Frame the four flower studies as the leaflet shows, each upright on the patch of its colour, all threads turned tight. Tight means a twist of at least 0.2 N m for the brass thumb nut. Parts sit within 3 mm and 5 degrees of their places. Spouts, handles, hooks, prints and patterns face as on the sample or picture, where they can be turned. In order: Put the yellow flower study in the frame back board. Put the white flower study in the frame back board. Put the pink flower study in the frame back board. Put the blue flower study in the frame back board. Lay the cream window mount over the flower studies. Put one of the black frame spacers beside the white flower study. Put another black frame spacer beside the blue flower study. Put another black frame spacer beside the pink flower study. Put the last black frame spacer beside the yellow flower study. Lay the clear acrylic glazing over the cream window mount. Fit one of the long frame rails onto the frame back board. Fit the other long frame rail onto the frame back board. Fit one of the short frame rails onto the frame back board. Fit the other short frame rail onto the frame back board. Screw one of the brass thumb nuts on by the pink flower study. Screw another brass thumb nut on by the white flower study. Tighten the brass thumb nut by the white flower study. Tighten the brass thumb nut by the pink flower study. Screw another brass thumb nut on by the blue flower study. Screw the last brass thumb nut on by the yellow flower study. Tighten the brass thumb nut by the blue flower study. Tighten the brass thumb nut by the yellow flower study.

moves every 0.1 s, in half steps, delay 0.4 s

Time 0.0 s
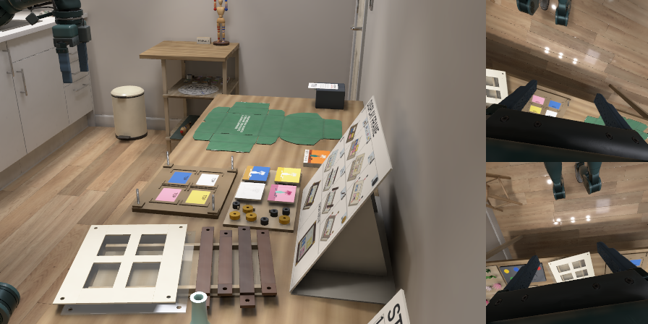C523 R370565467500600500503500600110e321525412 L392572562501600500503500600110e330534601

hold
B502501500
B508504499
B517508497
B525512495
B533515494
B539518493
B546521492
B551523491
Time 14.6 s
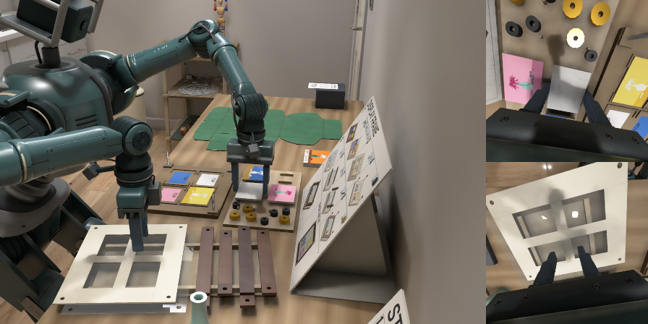C523 R449627457500600500497500600041e393569407 L503637533500600499401501516063e473555596

L491430509
L479422521
L456448545e470454551
L435482565
L427498574
L425502575
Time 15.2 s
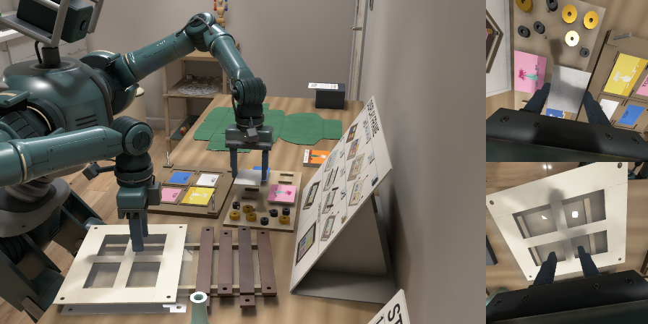C523 R449627457500600500497500600041e393569407 L501626534501600499401501516063e471550599

L426506572
L434514567
L458536543
L481556519e515530516
L495554505e522534501
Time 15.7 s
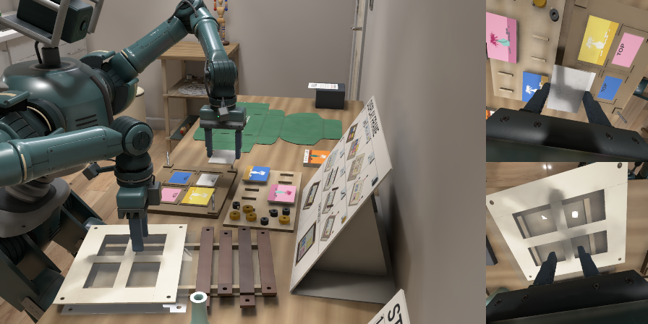C523 R449627457500600500497500600041e393569407 L483622552501600499401501516063e462542618

L498542502
L500522500
hold
hold
hold
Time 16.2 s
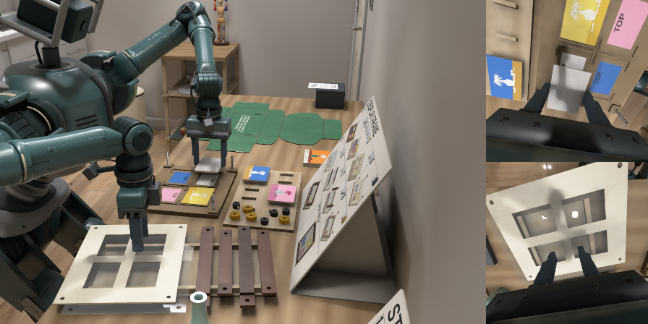C523 R449627457500600500497500600041e393569407 L475633560500600500401500516063e460546627

L498500488502500502500
L496502476505500503500
L493502471505500503500
L494504473505500503500
L497506480503500504500
L498508488
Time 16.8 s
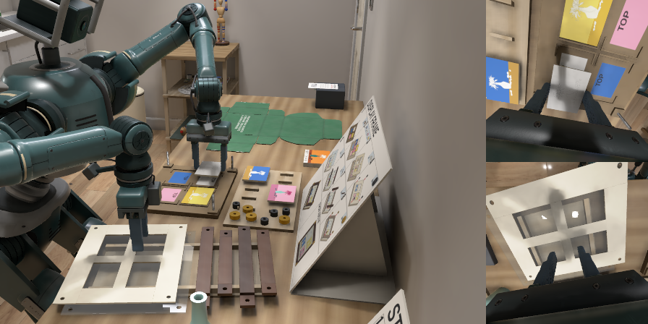C523 R449627457500600500497500600041e393569407 L475635559500600501401499516063e463547624

L499510494500500502500
L500510498
hold
L502502498
hold
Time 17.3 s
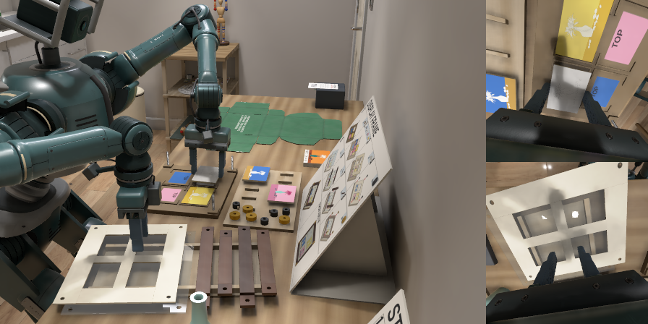C523 R449627457500600500497500600041e393569407 L474636553497600503401496516063e466548617

L502500498
L500502498497500496500
L500504498495500495500
L500504500493500495500
L500502500493500495500
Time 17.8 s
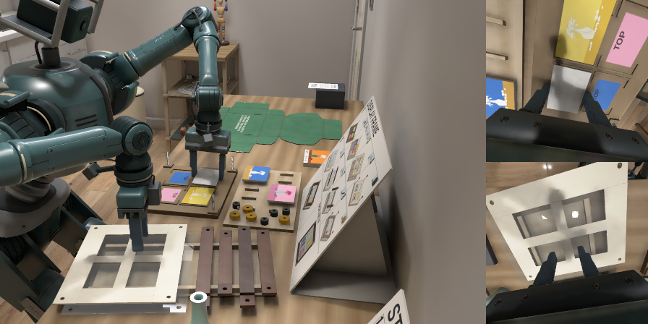C523 R449627457500600500497500600041e393569407 L474637553496600504401496516063e466548617

hold
L500500500
hold
hold
L500500500500500500510
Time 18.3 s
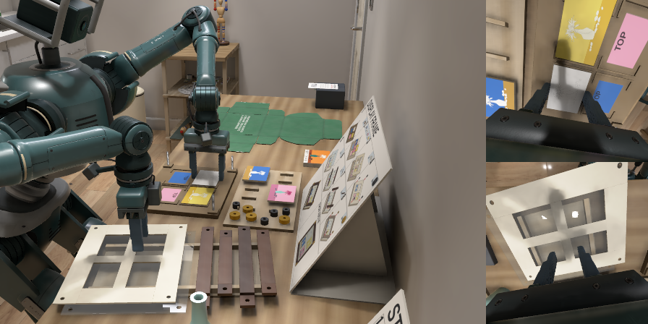C523 R449627457500600500497500600041e393569407 L474638553500600499401500516063e465548619

L500500500500500500504
hold
hold
hold
hold
hold
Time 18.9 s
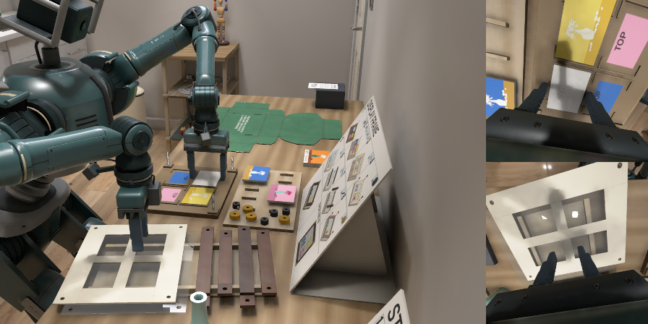C523 R449627457500600500497500600041e393569407 L474638553501600499401501516073e465548619

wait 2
L500482500
L502458500502500500503
L506434499
L513422494e479470507
L541444479e496482486
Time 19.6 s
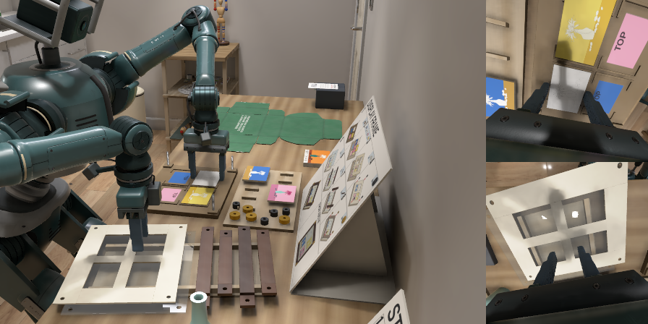C523 R449627457500600500497500600041e393569407 L474638553501600499401501516067e465548619

L571474465e517504463
L587494458e528518449
L591500458e530522445
L589500460
L589502458
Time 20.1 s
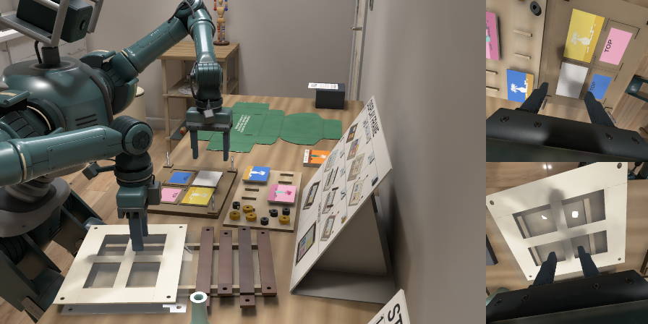C523 R449627458501600500497500600041e393569407 L478623551501600500401501516070e462543620

L591502458
L591502458
L583510463
L572522467
L543528479
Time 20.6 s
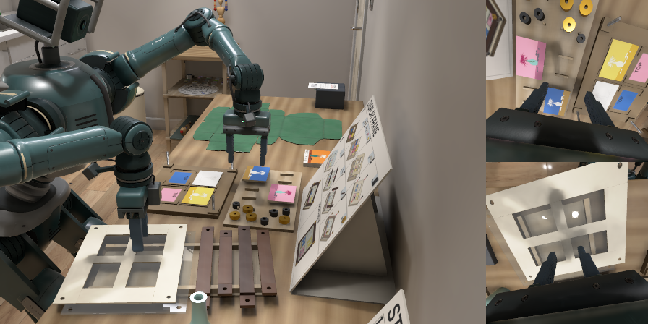C523 R449627457500600500497500600041e393569407 L505621538500600500401500516070e471551601

L517530491
L504518499500498498500
hold
hold
hold
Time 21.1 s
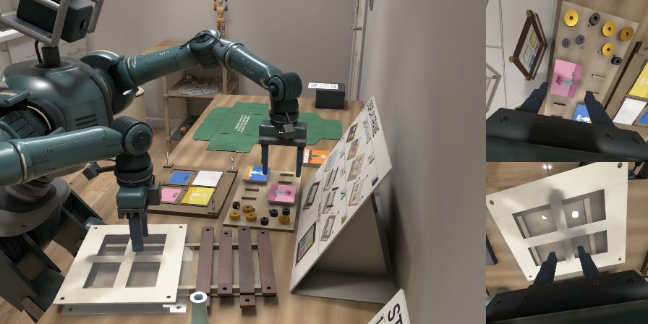C523 R449627457500600500497500600041e393569407 L522625530500600500401500516070e474560588

L500516502
L500532500
L500538500
L500534500
L498528500
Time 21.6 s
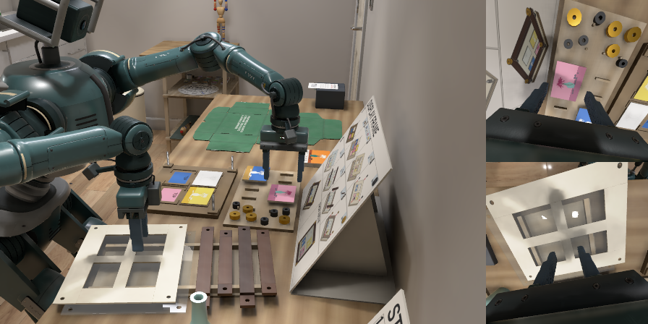C523 R449627457500600500497500600041e393569407 L522628530501600500401501515070e475562587

L500520500
L500510500e499500496
Le497494496
hold
hold
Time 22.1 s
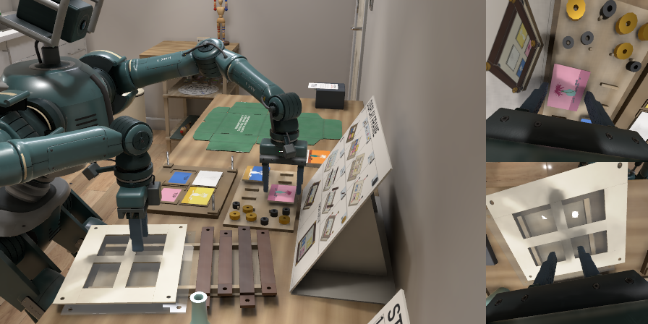C523 R449627457500600500497500600041e393569407 L522637530501600500401501515070e476566587

L500500500500502500481
hold
hold
hold
hold
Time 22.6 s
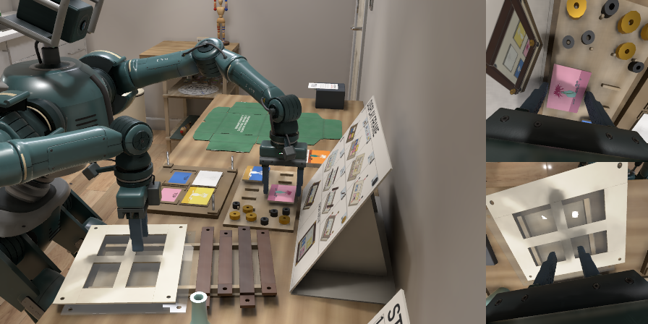C523 R449627457500600500497500600041e393569407 L522637530501600500401501515070e476565587

hold
L500480500
L500456500
L490432502
L474422504
L442446507
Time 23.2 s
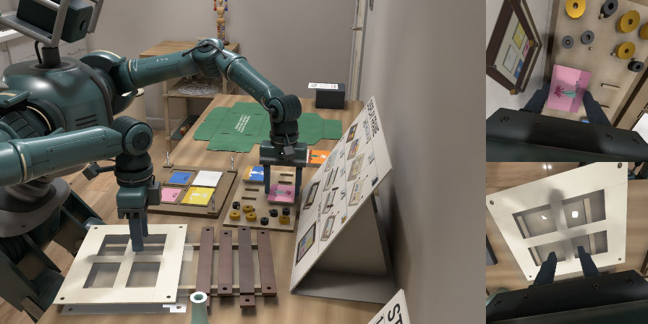C523 R449627457500600500497500600041e393569407 L522637530501600500401501516063e476565587

L413480512
L399496514e481456549
L397498512e478458542
L397500512e479464536
L397502514e478468530
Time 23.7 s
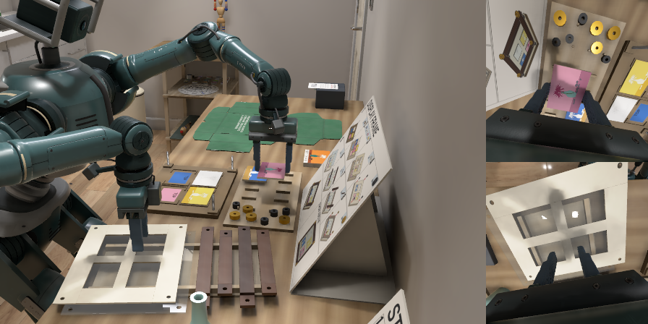C523 R449627457500600500497500600041e393569407 L513622531501600500401501516063e473556592

L397502514e478470526
L397502512e479472520
L397500512e480470513
L397500512e479472507
L403506511500500502500e480474501
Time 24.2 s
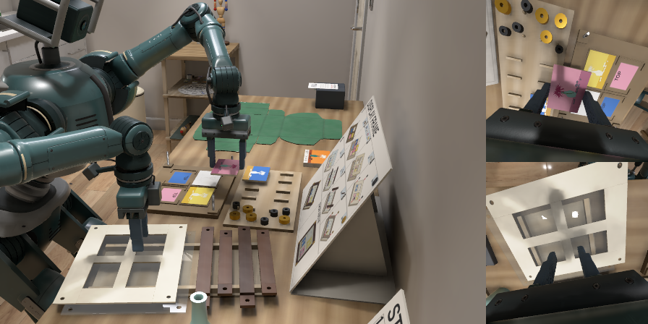C523 R449627457500600500497500600041e393569407 L485622535501600500401501516063e467545603

L413516512
L442536507
L476554502
L494552499
L498538500
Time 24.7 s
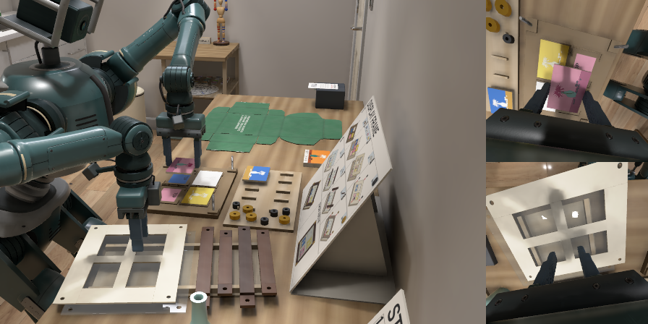C523 R449627457500600500497500600041e393569407 L456623538501600500401501516063e460536606

L500520500
L502506500
hold
hold
L500500488502500498500
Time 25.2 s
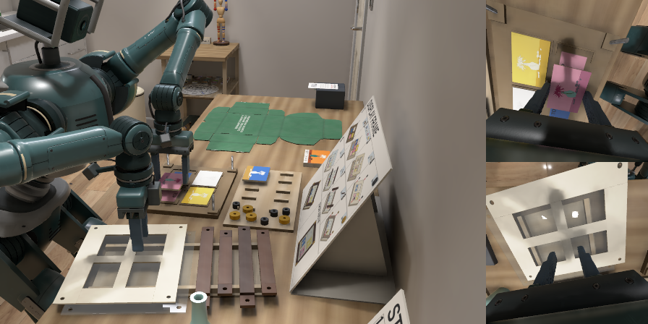C523 R449627457500600500497500600041e393569407 L452634539500600500401500516063e463538601

L499502478503500495500
L496504472503500493500
L496504472503500493500e491490455
L499506478
L498508488501500496500
L499510496
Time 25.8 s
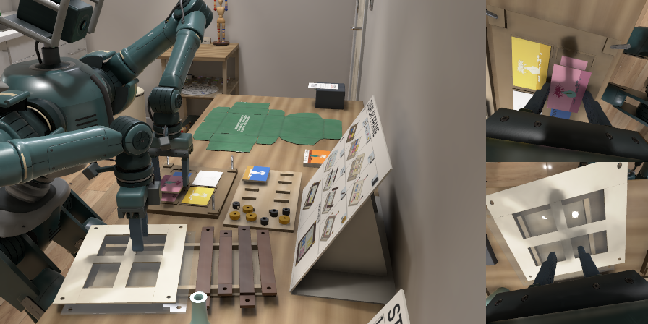C523 R449627457500600500497500600041e393569407 L452635536502600501401502516063e463538597

L500510498
hold
L500502498
L498500498
L498500498
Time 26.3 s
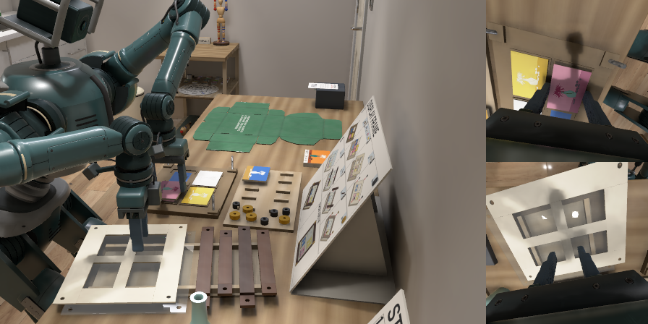C523 R449627457500600500497500600041e393569407 L452637531507600503401506516063e462537589

L498502498499500504500
L500502500497500507500
L500504500495500507500
L500504500495500507500
hold
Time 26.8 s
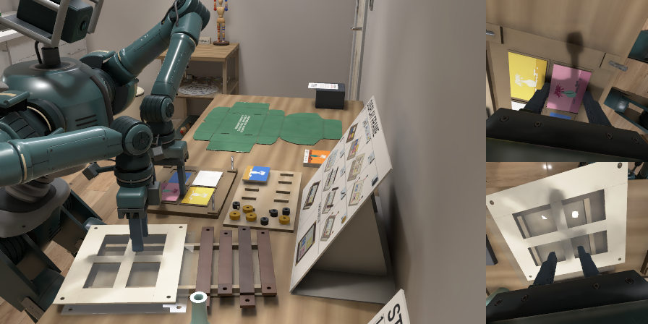C523 R449627457500600500497500600041e393569407 L451638531507600503401506516063e462538588

hold
hold
hold
L500500500500500500510
L500500500500500500504
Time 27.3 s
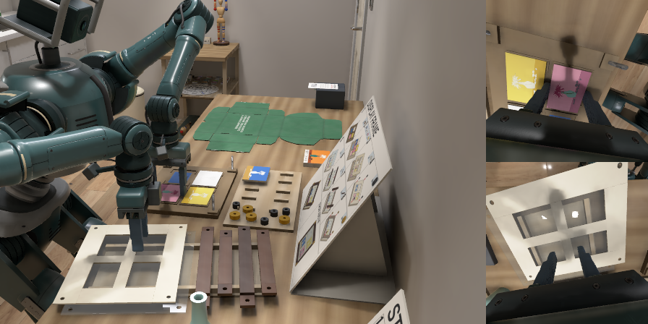C523 R449627457500600500497500600041e393569407 L451638531501600500401501516063e464540591

hold
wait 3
L500478500
L500452502500500502503
L511428506
L524420512
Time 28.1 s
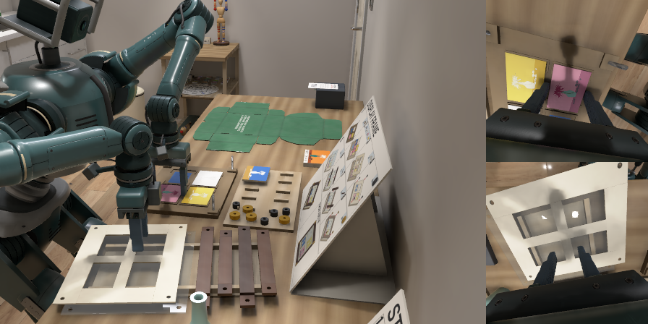C523 R449627457500600500497500600041e393569407 L451638531501600500401501516067e464540591

L555446526
L581482542e503514558
L597500550e507522556
L596500548
L596500548
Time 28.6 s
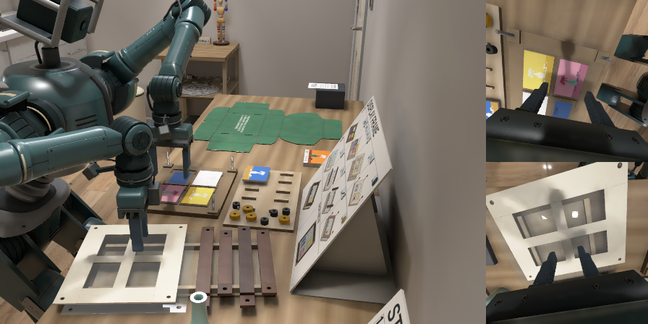C523 R449627457500600500497500600041e393569407 L455623533500600499401500516070e462537603

L596502548
L595502548
L596502548e507522521
L595506548e508520513
L584512544
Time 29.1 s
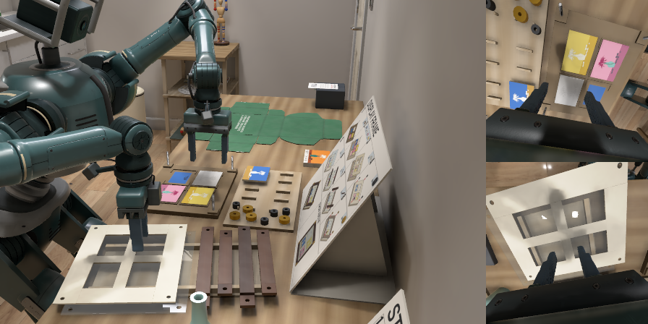C523 R449627457500600500497500600041e393569407 L479622545500600499401500516070e464543615

L553526528
L524534510
L506524501
hold
hold
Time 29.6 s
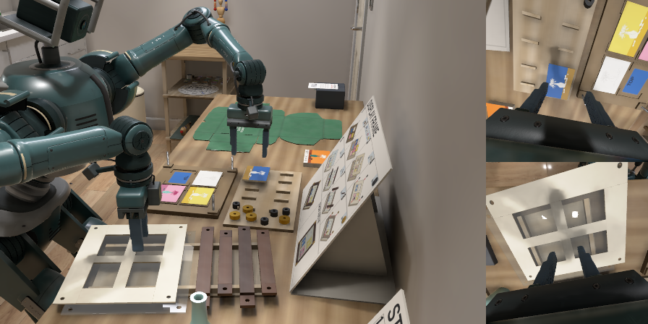C523 R449627457500600500497500600041e393569407 L504623558500600500401500516070e466550620

hold
hold
hold
L500514500
L500530500
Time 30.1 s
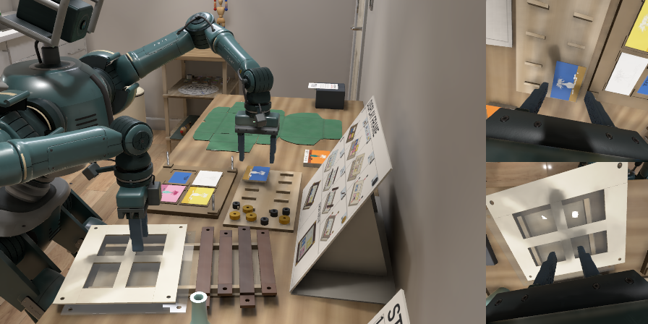C523 R449627457500600500497500600041e393569407 L507628559500600500401500516070e468553620

L500538500
L500532500
L498526500
L500520500
hold
L500504500
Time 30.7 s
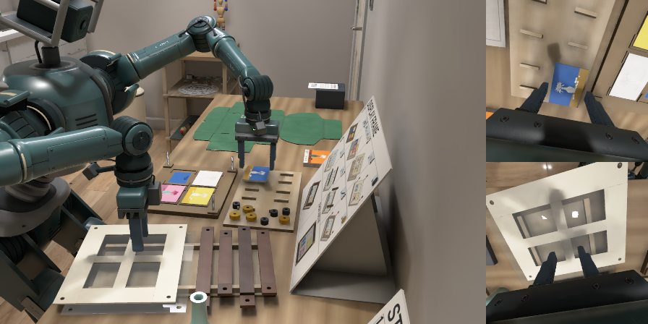C523 R449627457500600500497500600041e393569407 L507634559500600500401500516070e469555620

hold
hold
L500498500500500500481
hold
hold
hold
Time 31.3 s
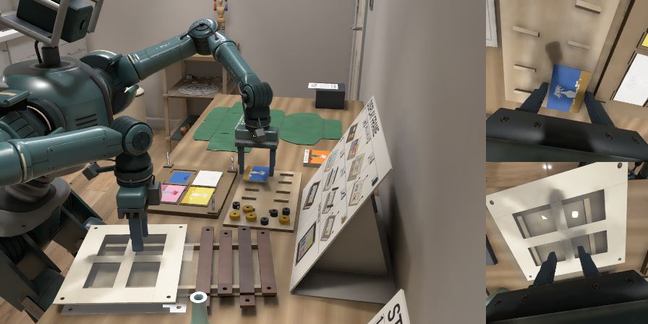C523 R449627457500600500497500600041e393569407 L507638559500600500401500516070e470557619

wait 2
L500478500
L498454500
L488430500e481464507
L470424503e472456515
L438448506
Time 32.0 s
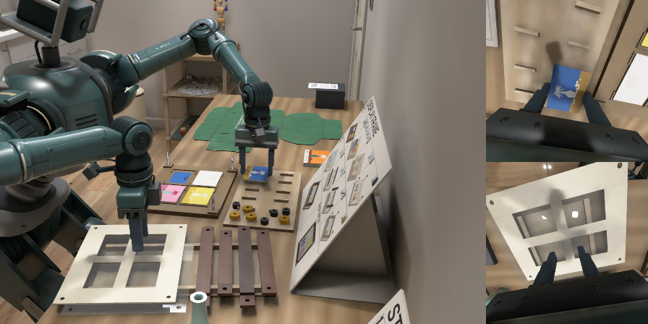C523 R449627457500600500497500600041e393569407 L507637559500600500401500516063e470557619

L408480508
L396498510
L394500508e470480531
L392500509e469478525
L394502508e473480522
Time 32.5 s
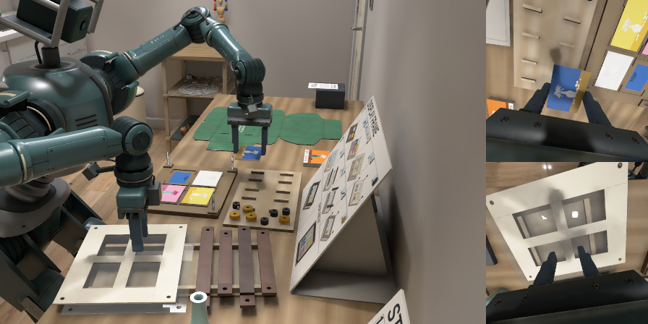C523 R449627457500600500497500600041e393569407 L500622560501600500401501516063e464549623

L396506508e478484518
L406514509e485488508
L438536506
L472554502
L492554499
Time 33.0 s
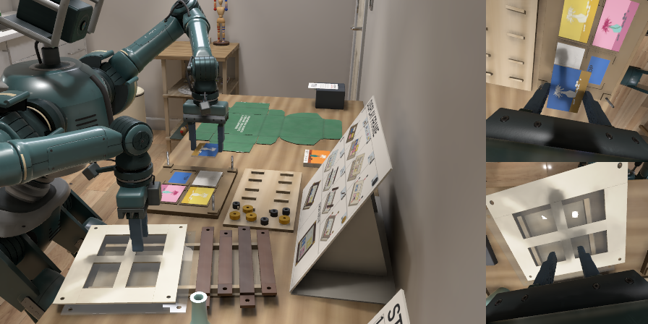C523 R449627457500600500497500600041e393569407 L471622562501600500401501516063e456543632

L498542500
L500522500
L500506500
hold
hold
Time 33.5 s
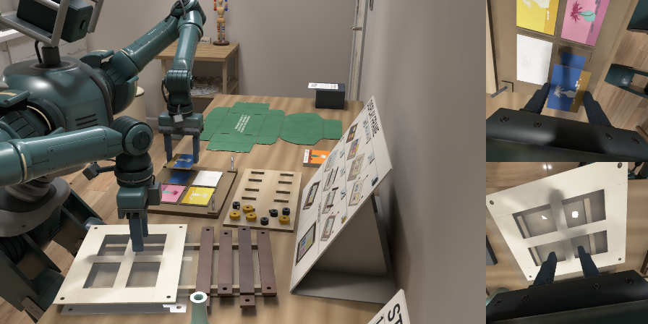C523 R449627457500600500497500600041e393569407 L457632563500600500401500515063e457544631

L500500488502500498500
L499502478503500493500
L496504472505500493500
L496504472503500493500e508482450
L499506478501500496500
L498508488
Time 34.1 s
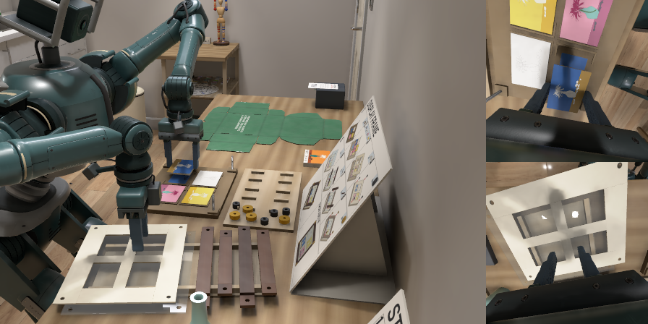C523 R449627458500600500497500600041e393569407 L457635562501600500401501515063e459544629

L499510494
L500510498
hold
L500502500
L498500498
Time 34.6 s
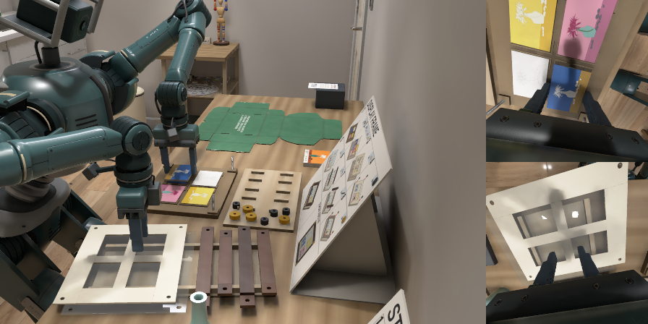C523 R449627457500600500497500600041e393569407 L456636556506600503401505516063e461541618

hold
L498502498498500502500
L500504500497500505500
L500504500497500507500
L500502500497500507500
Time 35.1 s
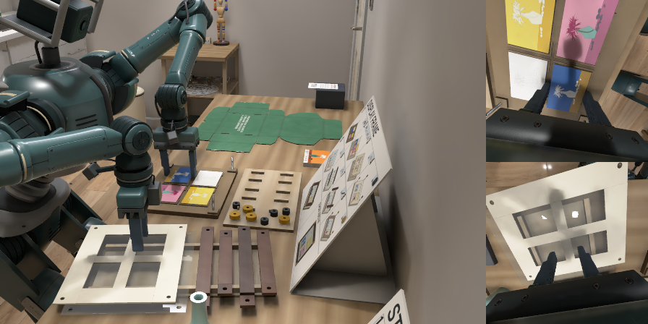C523 R449627457500600500497500600041e393569407 L456638556506600503401505516063e462542617

L500502500
hold
hold
hold
L500500500500500500510
